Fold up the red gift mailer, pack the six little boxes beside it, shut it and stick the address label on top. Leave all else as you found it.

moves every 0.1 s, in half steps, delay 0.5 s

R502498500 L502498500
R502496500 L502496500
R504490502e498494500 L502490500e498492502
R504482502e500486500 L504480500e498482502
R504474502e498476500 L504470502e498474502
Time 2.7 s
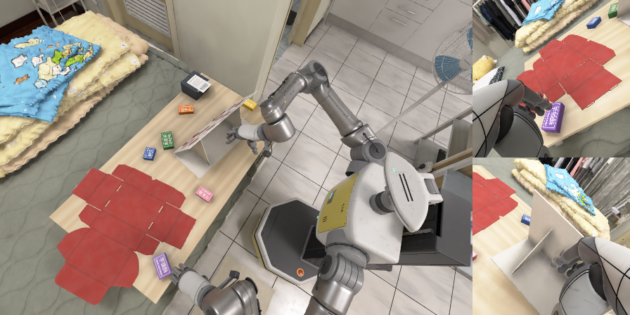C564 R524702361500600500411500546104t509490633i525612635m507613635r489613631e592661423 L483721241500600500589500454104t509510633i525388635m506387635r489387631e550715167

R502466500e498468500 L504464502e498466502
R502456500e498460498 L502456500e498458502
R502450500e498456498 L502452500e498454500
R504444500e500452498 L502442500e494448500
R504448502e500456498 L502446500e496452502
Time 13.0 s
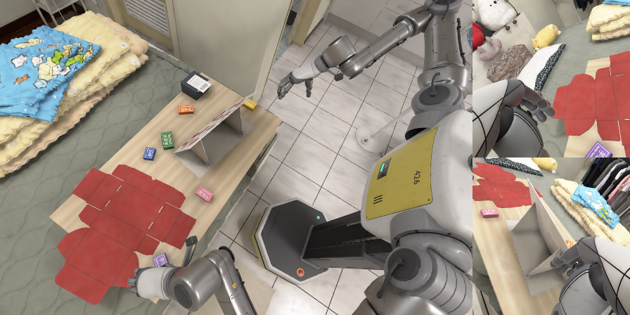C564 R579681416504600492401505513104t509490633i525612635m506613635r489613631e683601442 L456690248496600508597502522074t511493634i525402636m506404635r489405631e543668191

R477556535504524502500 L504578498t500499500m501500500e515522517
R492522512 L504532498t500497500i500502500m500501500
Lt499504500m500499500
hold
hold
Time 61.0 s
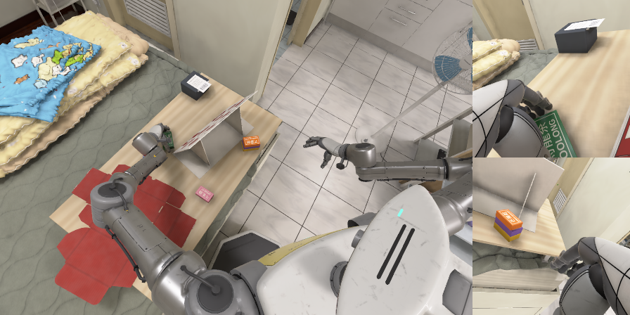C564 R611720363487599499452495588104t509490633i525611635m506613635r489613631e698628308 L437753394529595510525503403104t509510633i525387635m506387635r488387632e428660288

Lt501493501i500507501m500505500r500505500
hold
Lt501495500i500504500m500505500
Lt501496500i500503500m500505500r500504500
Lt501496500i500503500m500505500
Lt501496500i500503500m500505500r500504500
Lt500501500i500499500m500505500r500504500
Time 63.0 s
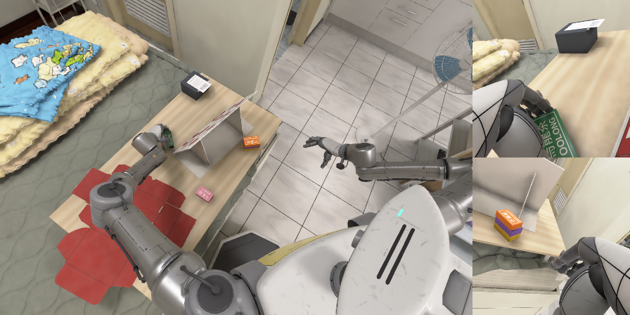C564 R611720363487599499452495588104t509490633i525611635m506613635r489613631e698628308 L436752394529595510525503403085t510499634i525398636m506398635r489398631e428660288

L479448417t500485501
L474480391t499485501
L476498377t499485500
L486502373t499485500
L508502376t499485500
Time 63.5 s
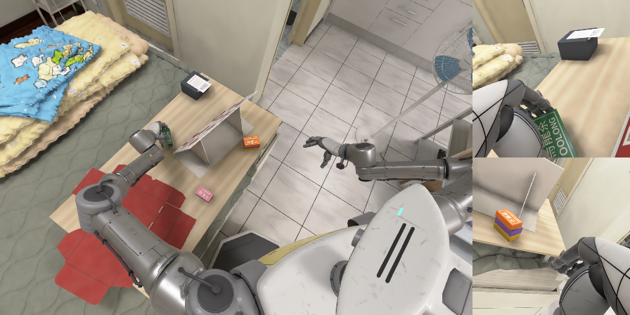C564 R611721364487599499452495588104t509490633i525611635m506613635r489613631e698628308 L435741390528595511526503403085t510499634i525398636m506398635r489398631e420652281

L530502381t499485501
L556502392t499485501i500507501
L575502403t499485501e495514426
L587502409t499485500e500520436
L591502413t499485500
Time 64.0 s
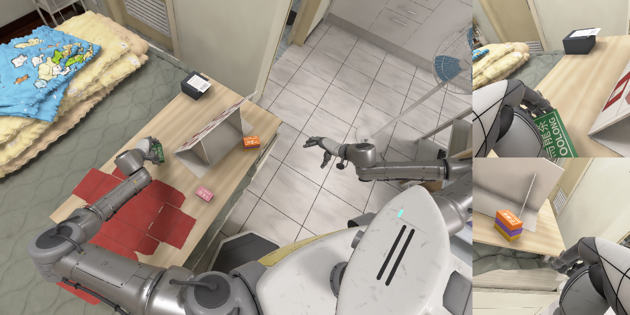C564 R610720363487599499452495588104t509490633i525611635m506613635r489613631e698628308 L431738361528595511526503403085t510499634i525398636m506398635r489398631e408652253

L597502417t499485500
L601502425t499485500
L608502444t499485500
L615500466t499485501e524556511
L622500490t499485501e531566539
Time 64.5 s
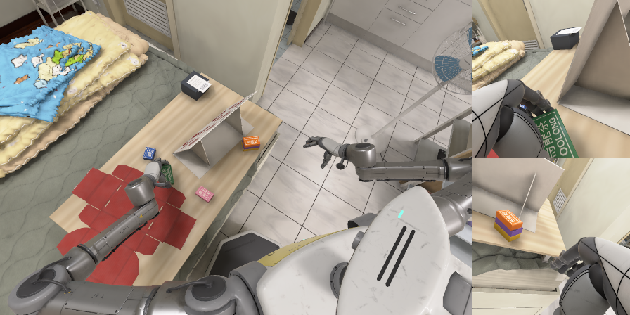C564 R610720363487599499452495588104t509490633i525611635m506613635r489613631e698628308 L449738336528595511526503403085t510499634i525398636m506398635r489398631e407658232

L620500512t499485501e540574557
L617502528t499485500e549578574
L615502540t499485500e557574584
L604504558500502500500t499485500e563566594
L594508571t498485500e567554598
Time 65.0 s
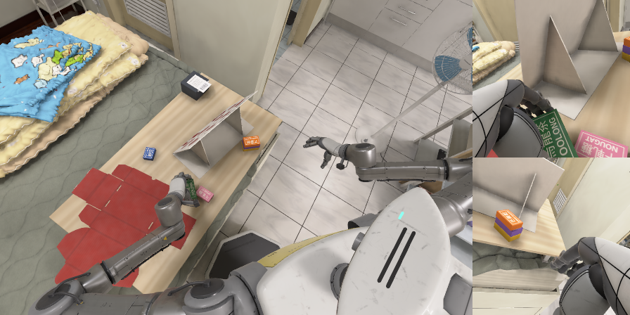C564 R610720363487599499452495588104t509490633i525611635m506613635r489613631e698628308 L477738325529595511526503403085t510499634i525398636m506398635r489398631e412671229

L579514587t498485501e567542598
L567516596t498485501e567528596
L556518602t498485501e565518592
L551516596t498485500e563512584
L532510561t498485500e540506551
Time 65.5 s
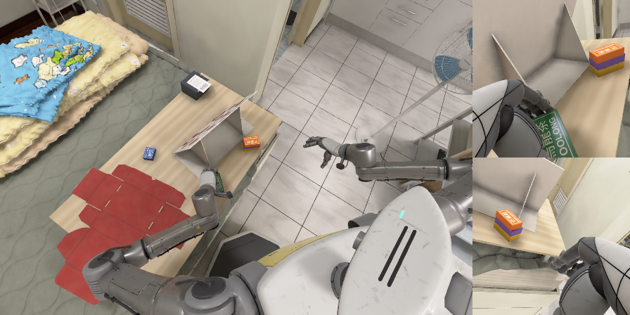C564 R611721363487599499452495588104t509490633i525611635m506613635r489613631e698628308 L505740337529595510525503403085t510499634i525398636m506398635r489398631e427689251

Lt498485500r500503500
Lt498485500
Lt498485500
Lt498485500
Lt498485500
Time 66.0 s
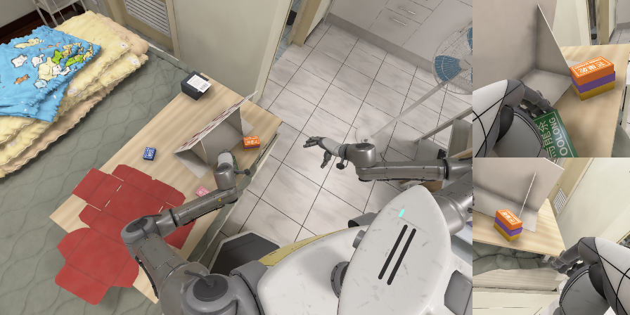C564 R611721364487599499452495588104t509490633i525611635m506613635r489613631e698628308 L520744360529595509525502403085t510499634i525398636m506398635r489398631e443694273

L498500500t498485500
L498500500t498485500
L498500500t498485501
Lt498485501
Lt498485501
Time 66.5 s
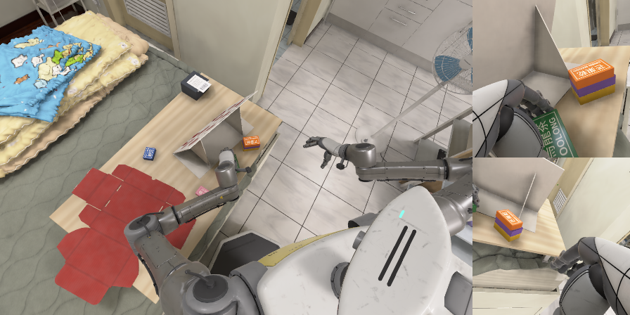C564 R611720363487599499452495588104t509490633i525611635m506613635r489613631e698628308 L519744360529595510525503403085t510499634i525398636m506398635r489398631e443694272

Lt498485500
L498508498t498485500
L498526498t498485500
L500536496t498485500r500504501
L500534496t498485500
L498522498t498485500r500503500
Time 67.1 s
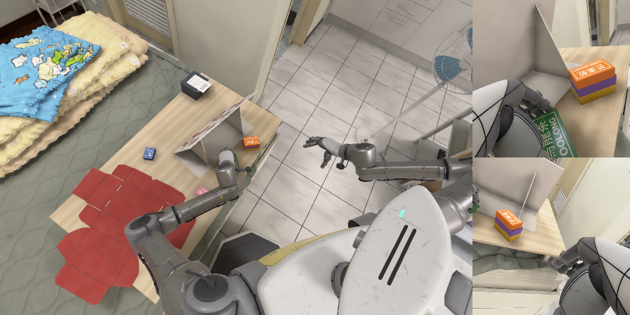C564 R611721363487599499452495588104t509490633i525611635m506613635r489613631e698628308 L519745361529595510525503403085t510499634i525398636m506398635r489398631e443694272

L498512498t498485500r500502500
Lt498485500
Lt498485500r500503500
Lt497485501
L498498498t499493501i500503500m500502500r500502500
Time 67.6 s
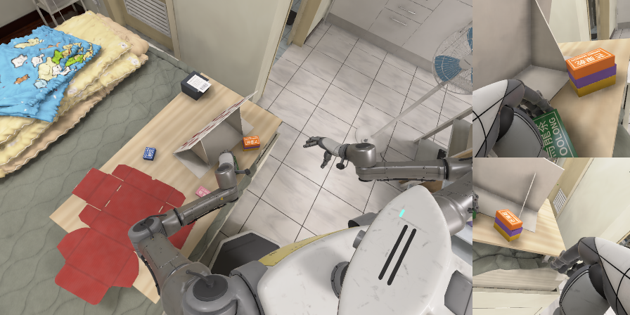C564 R611720363487599499452495588104t509490633i525611635m506613635r489613631e698628308 L519752361529595510525503403085t510499634i525398636m506398635r489398632e446697270

L498496498t500499500i500499500m500500501r500499500
Lt500500499m500499500
L500494498t500501500m500499500r500499500
L498468496i500499500r500499500e490486512
L496424494500498500500t500501500m500499499r500498500e475470519
L481406477498488502500t499504500i500496500m500495500r500495500e470470509
L458420450496472506500t499507500i500494500m500494500r500494500e475488485
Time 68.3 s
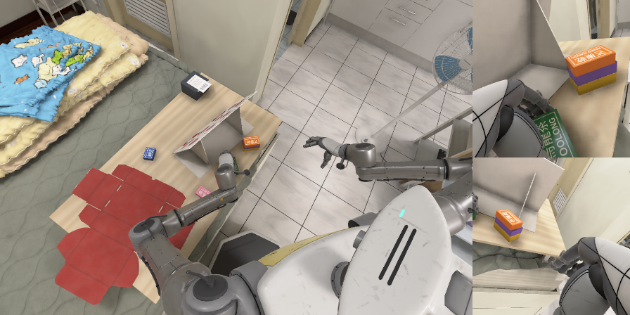C564 R611721363487599499452495588104t509490633i525611635m506613635r489613631e698628308 L519752361529595510525503403088t510501633i525396636m506397636r489397631e446697270

L437448424492458510500t499505500e481506463
L427468411492450512500e490516454
L423478409492446512500i500501500e496520450
L423482409490446512500e500522452
L423482409490446514500e502522454
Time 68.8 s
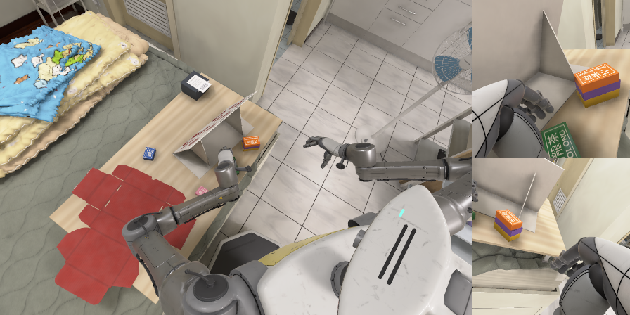C564 R611721364487599499452495588104t509490633i525611635m506613635r489613631e698628308 L515737356526596512534502406098t509506633i525392636m506392635r489392631e440693270

L421482409490446514500e506520456
L438486430492458512500e505516468
L467494461494478506500
L490498488
L498498498498498502500
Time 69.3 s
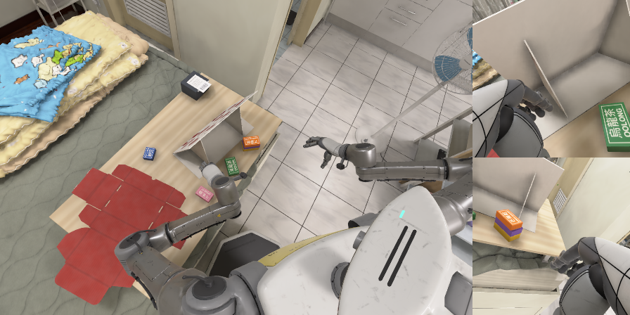C564 R611721363487599499452495588104t509490633i525611635m506613635r489613631e698628308 L495731334512598514572501431101t509508633i525391636m506390635r489390631e438698257

hold
hold
L502536498
L502572498e507510480
L502588498e507512476
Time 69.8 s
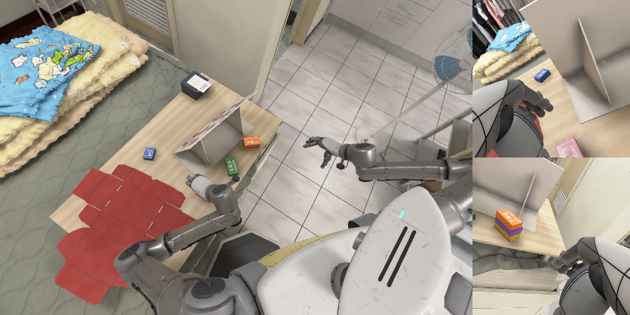C564 R611721363487599499452495588104t509490633i525611635m506613635r489613631e698628308 L487729325505599512584503446101t509508633i525391636m506390635r489390631e439700252

L498584496e507510478
L498574498e507510482
L498562496e506508486
L500536496
hold
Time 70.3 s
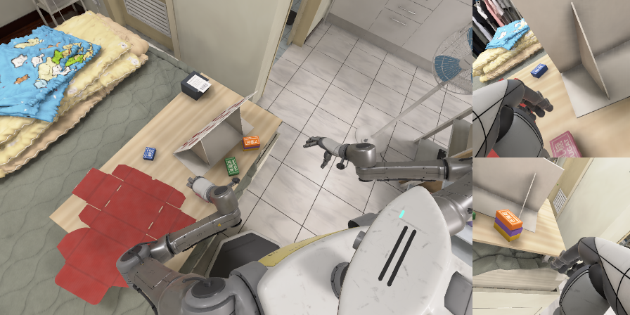C564 R611720363487599499452495588104t509490633i525611635m506613635r489613631e698628308 L487740325504599511584503446101t509508633i525391636m506390635r489390631e440702249

L498500498
hold
L498500498
hold
Lt501495500i500503500m500504500r500503500
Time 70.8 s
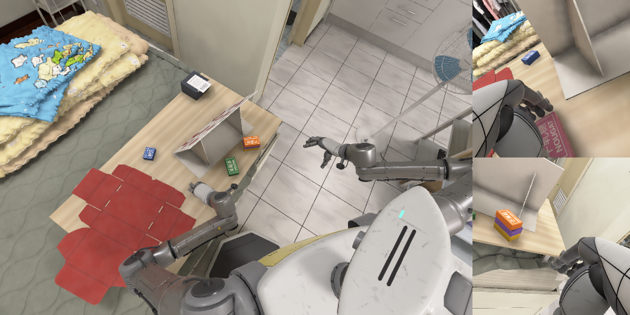C564 R611720363487599499452495588104t509490633i525611635m506613635r489613631e698628308 L488753325504599512584503446101t509508633i525391636m506390635r489390631e442704246

Lt501494500i500505500m500505500r500505500
Lt501494500m500505500r500505500
Lt501494500i500504500m500505500r500505500
Lt501494500i500504500m500505500r500505500
Lt501494500i500504500m500505500r500505500
Lt501494501i500504500m500505500r500505500
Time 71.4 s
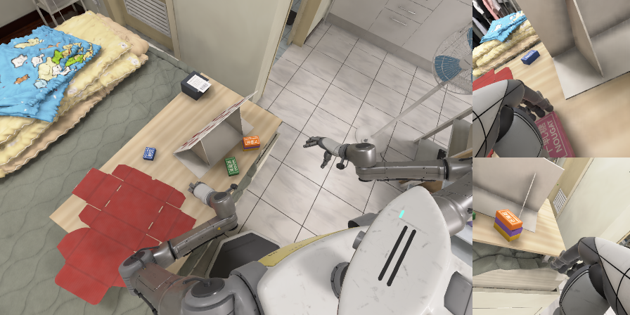C564 R611720363487599499452495588104t509490633i525611635m506613635r489613631e698628308 L487753325504599512584503446093t510503634i525394636m506394635r489393631e441703246

Lt501494501i500504500m500505500r500505500
Lt501495500i500504500m500505500r500505500
Lt500502500i500504500m500505500r500505500
Li500504500m500499500r499500500
Li500504500m500499500r500499500
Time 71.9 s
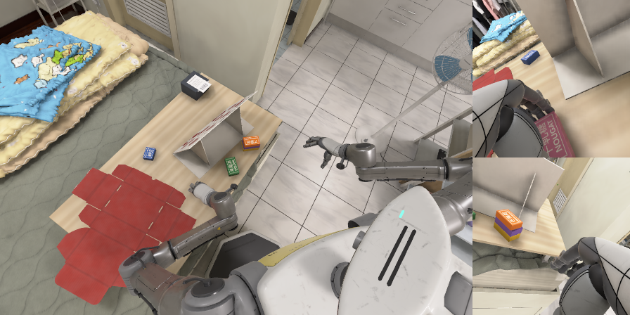C564 R611720363487599499452495588104t509490633i525611635m506613635r489613631e698628308 L487753325504599512584503446078t511494634i525400636m506401635r489401631e441703246

Li500504500
Lt500495500i500501500m500503500r500501500
Lt500489500i499504500m500504500
Lt501484500i499506500m500505500r500502500
Lt500486500i499507500r500502500
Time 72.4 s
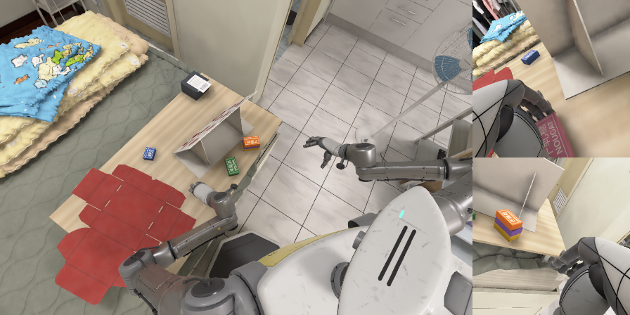C564 R611720363487599499452495588104t509490633i525611635m506613635r489613631e698628308 L487753325504599512584503446075t511495634i525406636m506404635r488404631e441703246

L500500498t500486500i499509500m500506500
L500498498t500486499m500506499
L500496498t500486499r500502500
L498484498t500486499i500509500
L498466498t500485500r500502500
L504446504500504500500t500485500
L513428516500510500500t500485500e493484536
L533434535500522500500t500485500i499508500e496480556
L552462558500536500500t500485500e502478570
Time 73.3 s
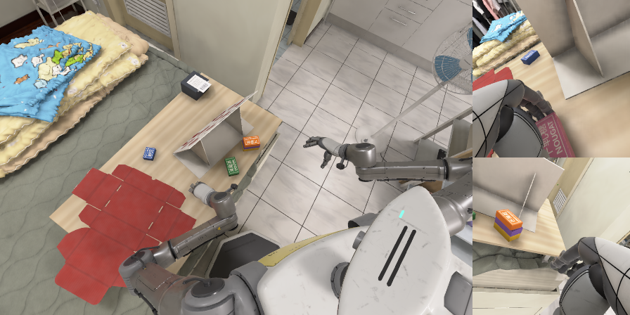C564 R611721363487599499452495588104t509490633i525611635m506613635r489613631e698628308 L488753325504599512584503446071t511493634i525407636m506406635r488405631e441703246

L566488572500544500500t500485499e507480574
L569496578500548500500t500485499e509476576
L569498576500548498500t500485499e511474572
L569498578502548498500t500485500e514470571
L569500578502548498500t500485500e516468571
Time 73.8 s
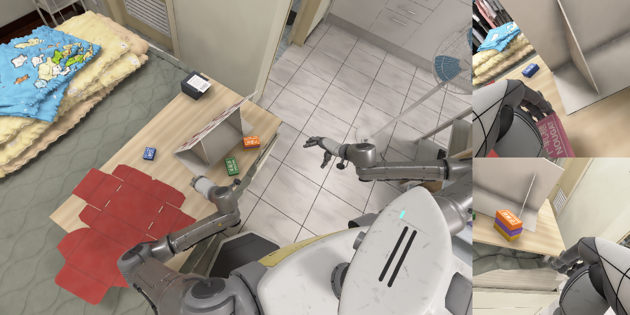C564 R611720363487599499452495588104t509490633i525611635m506613635r489613631e698628308 L492739330506599511578503437071t511493634i525407636m506406635r488406631e441700256

L569498578502548498500t500485500e520466571
L554498560502538498500t500485499e516474555
L529496529502520498500t500485499
L506498506t499485499
Lt499485500
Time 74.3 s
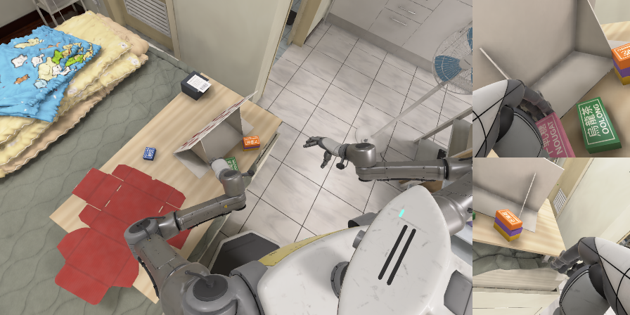C564 R611720363487599499452495588104t509490633i525611635m506613635r489613631e698628308 L510739351509599508545503411071t511493634i525407636m506406635r488406631e445693275

Lt499485500
Lt499485500i500508500
L500502498t499485499m500504500
L500516496t499485499
L498532494t499485499
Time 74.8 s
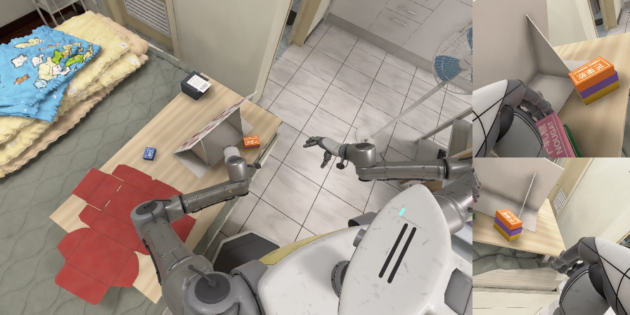C564 R611721363487599499452495588104t509490633i525611635m506613635r489613631e698628308 L519739361511599506525503403070t511493634i525407636m506406635r488406631e447690282

L498538494t499485499
L498532496t499485499
L500516498t499485499
L500504498t499485500
Lt499485500
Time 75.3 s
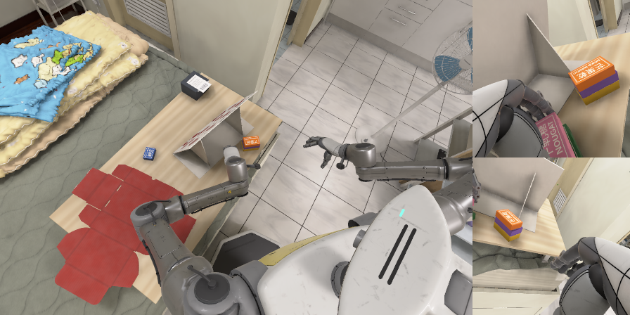C564 R611721363487599499452495588104t509490633i525611635m506613635r489613631e698628308 L520741361511599506525503403071t511493634i525407636m506406635r488406631e447691281

L498498498500498500500t499485500
Lt499485499
Lt499485499
Lt499485499
Lt499485499
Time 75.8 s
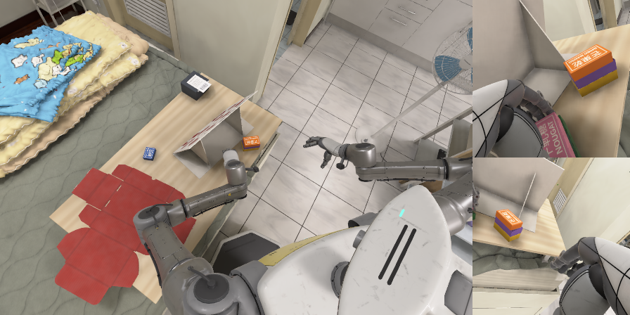C564 R611721363487599499452495588104t509490633i525611635m506613635r489613631e698628308 L519747360511599506525503403071t511493634i525407636m506406635r488406631e448693280

Lt499485499
L500496496t499485499
Lt499485500
Lt499485500
Lt499485500
Lt499485499
L498498498t499493500i500504500m500502500r500501500
Lt500500499i500501500m500501500r500501500
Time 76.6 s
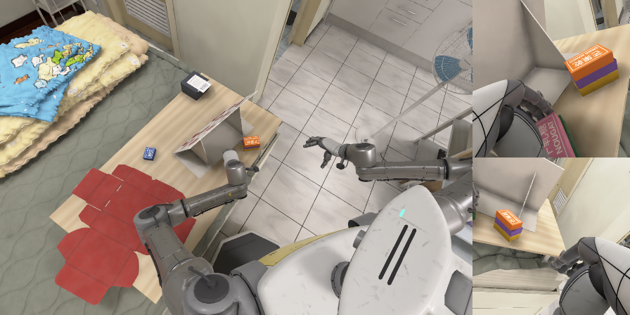C564 R611720363487599499452495588104t509490633i525611635m506613635r489613631e698628308 L519746360511599506526503403071t511493634i525407636m506406635r488406631e449693280

L498496498t500501500i500499500m500499500r500499500
L498494498
L498466494t500500501i500498500m500498500r500498500e490484512
L496416488m500498500r500498500e477466519
L483398463500502500500t499504500i500495500m500495500r500494500e460464503
L463420425500506500500t499505500i500493500m500493500r500493500e439472466
L446454392498508500500e424480431
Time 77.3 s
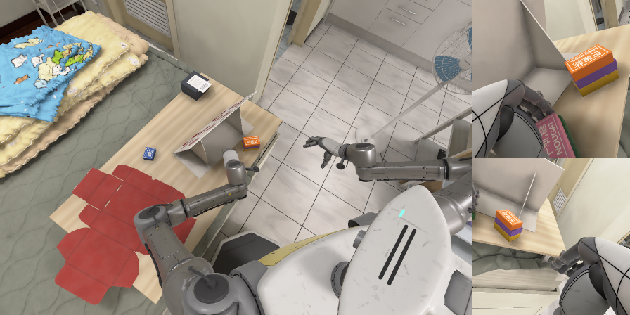C564 R611720363487599499452495588104t509490633i525611635m506613635r489613631e698628308 L519746360511599506526503403074t511496634i525406636m506405636r488405631e448693280

L436470380498508500500e419480411
L422480389498508500500e415468399
L405488405498508500500e410448387
L389494426498508500500e408426381
L374500446498508500500e414406383
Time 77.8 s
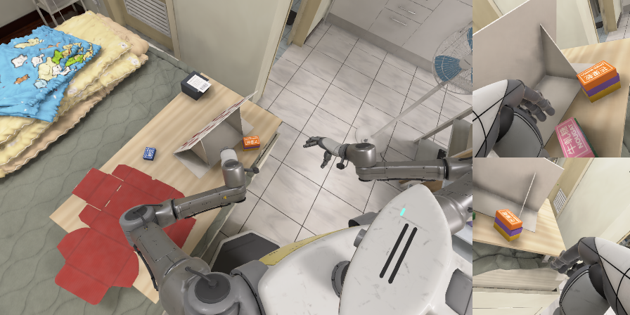C564 R611721363487599499452495588104t509490633i525611635m506613635r489613631e698628308 L513728347511599506523503403086t510500634i525399636m506398636r488398631e436686274

L367504465498510500500e428396395
L365504483500510500500e443392410
L368504509500510500500e460402443
L376502542500510500500e473418481
L385502570500512500500
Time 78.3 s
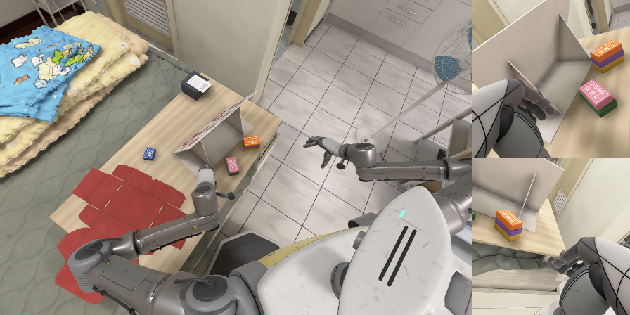C564 R611720363487599499452495588104t509490633i525611635m506613635r489613631e698628308 L488725326511599505516503401087t510501634i525398636m506397636r488397631e414672246

L397502590500512500500
L407502597502512500500
L410500599502512500500
L410502599502512500500
L410502601500512500500e512452602
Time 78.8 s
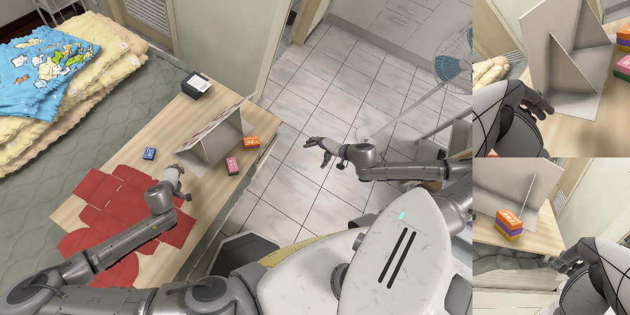C564 R610720363487599499452495588104t509490633i525611635m506613635r489613631e698628308 L456727332512599503506502400087t510501634i525398636m506397636r488397631e404649235

L419502593500510502500e520446609
L431498578502508502500e526444605
L442498564502506502500e531460593
L450498552500504504500e528492569
L473500529500502502500e517510537
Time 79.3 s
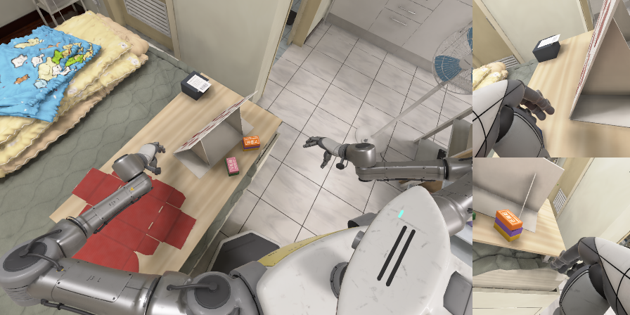C564 R610720363487599499452495588104t509490633i525611635m506613635r489613631e698628308 L432728357514599501494502400087t510501634i525398636m506397636r488397631e405639254

Le506514512
hold
hold
L502534494500502502500i499501500m500502500r500503500
L502570492t500498500i499503500m500504500r500504500
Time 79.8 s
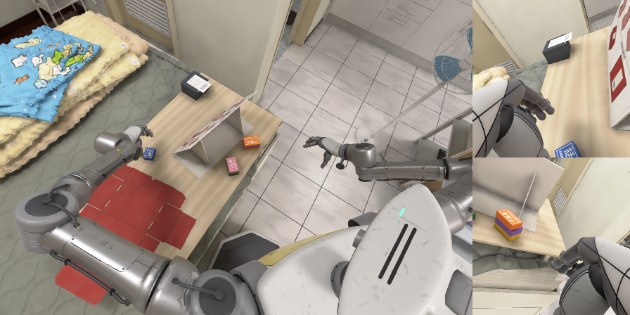C564 R611721363487599499452495588104t509490633i525611635m506613635r489613631e698628308 L418729374513599501489503401087t510501634i525398636m506397636r488397631e411632273

L502590492
L500584496500500502500i500502500e523564523
L502576496t500498500e525558523
L502560496t500499500i500501500m500501500
L500534496t500494500i500504500m500502499
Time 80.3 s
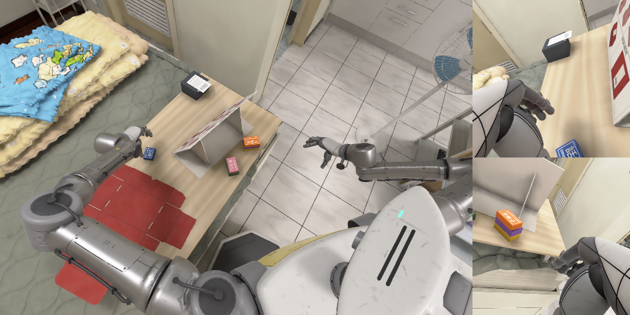C564 R611720363487599499452495588104t509490633i525611635m506613635r489613631e698628308 L418735373512599501488503401085t510500634i525399636m506399636r488400631e412637274

L500512498t500500499i500501500m500500499
Lm501500500
L500498498500500500500t500502500i500498500m500499501
hold
hold
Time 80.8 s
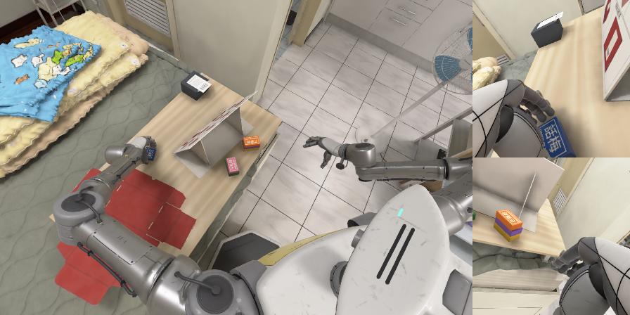C564 R610720363487599499452495588104t509490633i525611635m506613635r489613631e698628308 L418753372512599501488502401078t511497634i525402636m506402635r488401631e417650278

hold
hold
L502496496
L504496496
hold
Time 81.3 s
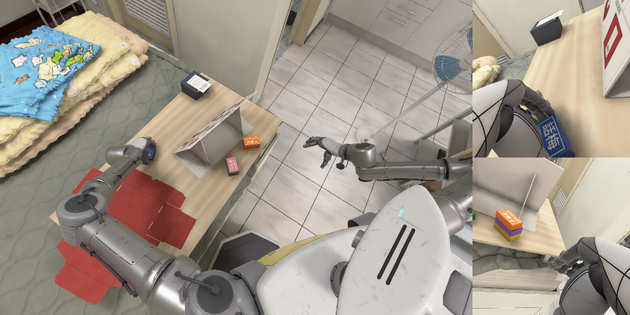C564 R610720363487599499452495588104t509490633i525611635m506613635r489613631e698628308 L418753373512599501488502401079t511497634i525402636m506402636r488401631e417651278

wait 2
Lt500499500i500502500m500503500r500504500
Lt500497500i500504500m500505500r500505500
Lr500505500
Lt501497500i500504500m500505500r500505500
Lt500497500i500504500m500505500r500505500
Lt501497500i500504500m500505500r500505500
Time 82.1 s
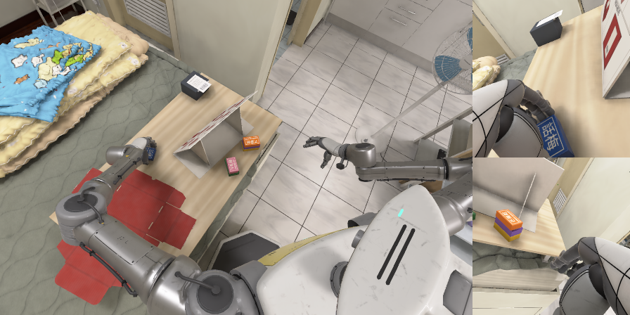C564 R610720363487599499452495588104t509490633i525611635m506613635r489613631e698628308 L418753372512599501488502401079t511497634i525402636m506402636r488402631e417650278

L500498498t501497500i500504500m500505500r500505500
Lt501497500i500504500m500505500r500505500
Lt501496500i500504500m500506500r500505500
Lt501496500i500505500m500506500r500505500
Lt500501500i500505500m500502500r500505500
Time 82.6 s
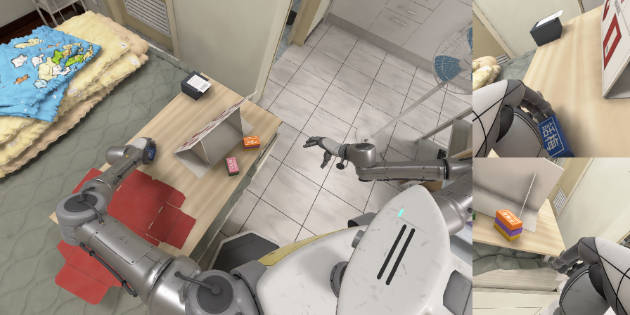C564 R610720363487599499452495588104t509490633i525611635m506613635r489613631e698628308 L418753372512599501488502401067t512492634i524409636m506410636r488410631e417650278

Lt500501500i500505500m500500499r501500500
Li500506500r500499500
Lt500498500i500501500m500502500r500501500
Lt501492500i500503500m500503500r500501500
Lt501486499i500505499m500505499r500502500
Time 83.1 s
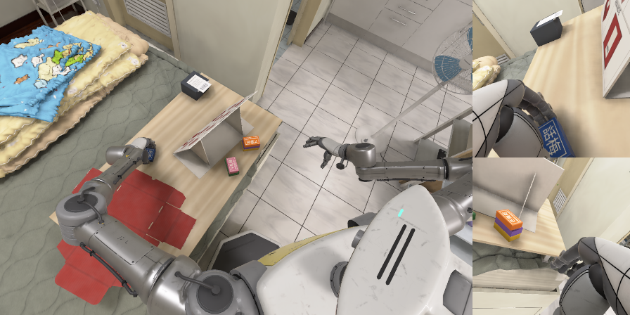C564 R610720363487599499452495588104t509490633i525611635m506613635r489613631e698628308 L418753373512599501488502401058t512490634i524415636m506416636r488417631e417650278

Lt501483499i500507499r500502500
Lt501485499m500505499
L502498498t501484499i499510499m500507499r500503499
Lt501484499
Lt501484499m500506499
L502494496t501483499r500502500
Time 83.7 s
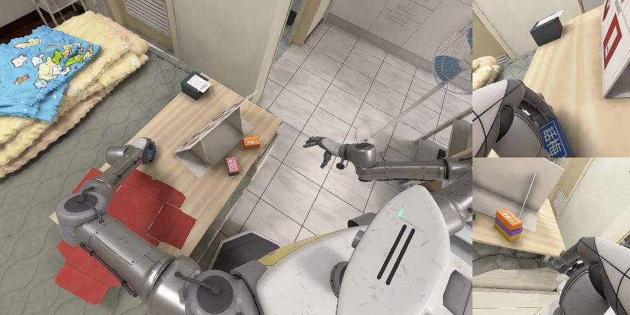C564 R610720363487599499452495588104t509490633i525611635m506613635r489613631e698628308 L418753372512599501488502401056t512489634i525417636m506417635r489417632e417650278

L502482496t501483499
L500466498t501483498i499508498
L502440496t501483498
L508410490t501483499e476422487
L519410477500498500500t501483499e473422475
L537444459500496500500t501483499e470474443
L550478446498494498500t501483499
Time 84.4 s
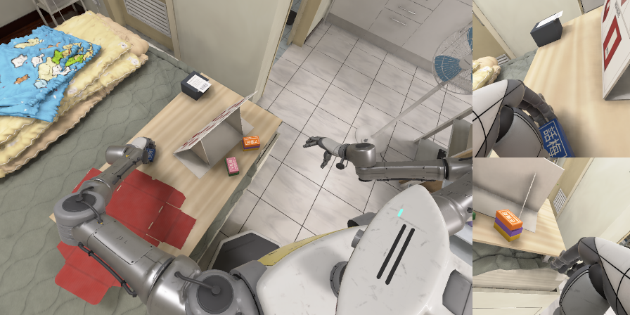C564 R610720363487599499452495588104t509490633i525611635m506613635r489613631e698628308 L418750373512599501488502401055t512490634i525418636m506418635r489418631e416648277

L556492436500492498500t501483499
L565496424500492498500t501483499
L575500413500492498500t501483499
L581500409500490498500t501483499
L583500409502490498500t501483499
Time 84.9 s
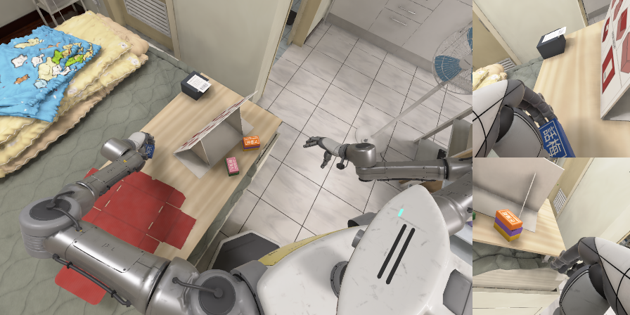C564 R611721363487599499452495588104t509490633i525611635m506613635r489613631e698628308 L424734366511599501491502400055t512490634i524418635m506418635r489418631e408638266

L581502409500490498500t501483499
L583502413500490498500t501483499
L589502421500490498500t501483499
L598500433500490500500t501483499e515548477
L608500454498490500500t501483499
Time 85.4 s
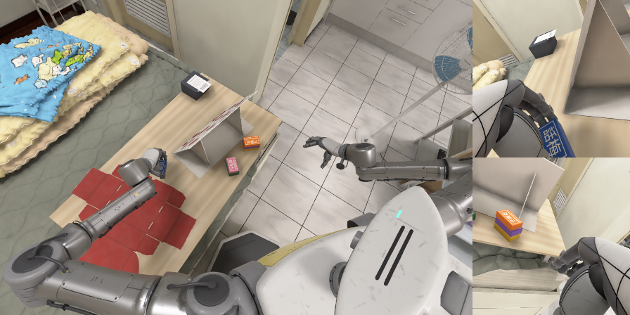C564 R610720363487599499452495588104t509490633i525611635m506613635r489613631e698628308 L443733345511599502499502400055t512490634i524418635m506418635r489418631e405650243

L615500476498490500500t501483498
L618500496498490498500t501483498
L618498514500490500500t501483499e554586572
L615496528500490500500t501483499
L611496542500492500500t501483499
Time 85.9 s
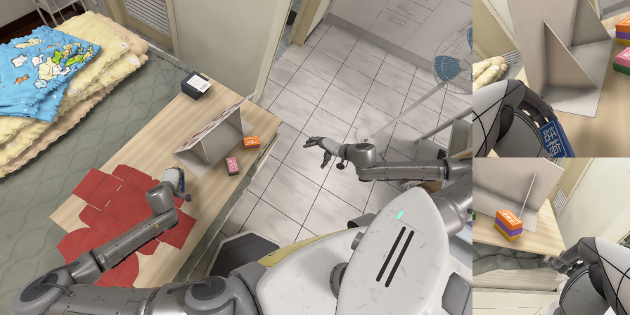C564 R610720363487599499452495588104t509490633i525611635m506613635r489613631e698628308 L466733328511599504509503400055t512490634i524418635m506418635r489418631e408662234

L602498554500492500500t501483499i500508499e579564601
L592498569500492500500t501483499e580546605
L581498583500492500500t501483499e580530603
L571498591500494500500t501483499e579518597
L563498594500494500500t501483499e575510591
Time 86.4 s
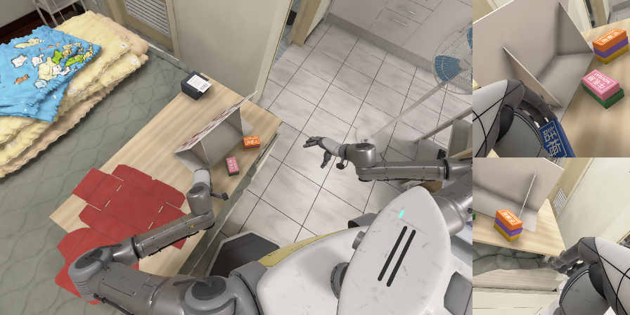C564 R610720363487599499452495588104t509490633i525611635m506613635r489613631e698628308 L496733332511599505518503402055t512490634i524418635m506418635r489418631e423684251

L551498582502494500500t501483499e563504574
L528496547t501483499
Lt501483499
Lt501483499
Lt501483499
